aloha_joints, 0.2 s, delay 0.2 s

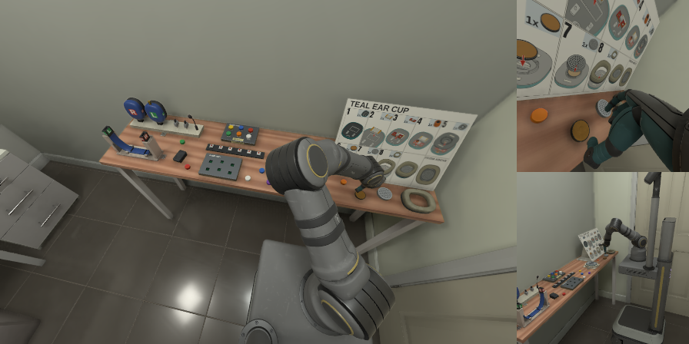R joints -51 52 -69 126 66 16 -1, 439 -151 828, 0 0 -100, 50 -87 1, 35, tips 13 7 93, 13 72 94, 5 37 62. Torso joints 516. Base. Camera 9 173 1476, 54 10 -83, 19 -98 0
[-0.883, 0.909, -1.202, 2.203, 1.159, 0.286, -0.010, 0.43, 0.013, 0.007, 0.093, 0.013, 0.072, 0.094, 0.005, 0.037, 0.062, 0.516, 0.000, 0.000, 0.000]

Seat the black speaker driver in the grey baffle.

[-0.832, 0.898, -1.134, 2.197, 1.194, 0.242, -0.042, 0.43, 0.013, 0.007, 0.093, 0.013, 0.072, 0.094, 0.005, 0.037, 0.062, 0.516, 0.000, 0.000, 0.000]
